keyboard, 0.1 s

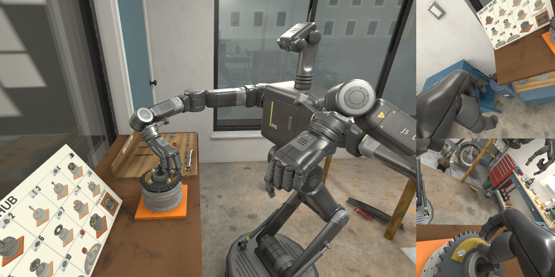R -134 469 701, 7 99 -14, 83 -14 -55, 11, tips 16 35 124, 24 61 125, 6 61 125, -10 40 66, -22 40 59. L 168 317 407, 0 100 1, 93 0 38, 33, tips 15 -14 124, 15 -80 125, 6 -43 74, -10 -40 66, -21 -39 60. Base. Camera 617, 0 43 90, 100 0 0

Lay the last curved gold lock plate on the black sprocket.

R> r2 z6 L> x1
